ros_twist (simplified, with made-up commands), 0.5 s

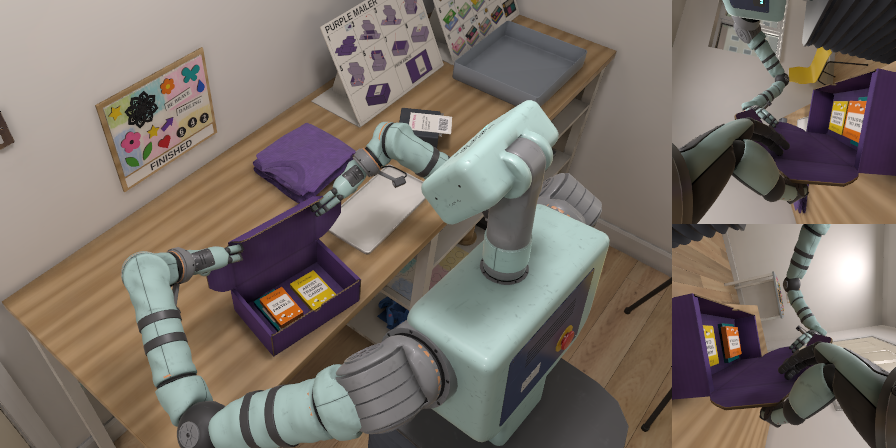R 494 -91 984, 48 38 -79, -23 93 30, 45, tips 11 10 104, 18 68 105, 4 69 105. L 528 161 984, 38 -48 -79, 46 84 -29, 46, tips 12 -10 104, 18 -68 105, 4 -68 105. Base. Camera -201 601 1974, 47 -49 -73, -72 -69 0

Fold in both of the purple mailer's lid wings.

right_twist: {linear: {x: -0.005, y: 0.004, z: -0.001}, angular: {x: 0.22, y: 0.00, z: -0.26}}
right_gripper: {position: 0.045}
right_thumb: {thumb_x: 0.002, thumb_y: -0.001, thumb_z: 0.000}
right_index: {index_x: 0.000, index_y: 0.000, index_z: 0.000}
right_middle: {middle_x: -0.001, middle_y: -0.002, middle_z: 0.000}
left_twist: {linear: {x: -0.004, y: -0.002, z: -0.002}, angular: {x: -0.23, y: 0.06, z: 0.22}}
left_gripper: {position: 0.048}
left_thumb: {thumb_x: 0.002, thumb_y: 0.000, thumb_z: 0.000}
left_index: {index_x: 0.000, index_y: 0.000, index_z: 0.000}
left_middle: {middle_x: 0.000, middle_y: 0.000, middle_z: 0.000}
cmd_vel: {linear: {x: 0.000, y: 0.000}, angular: {z: 0.000}}
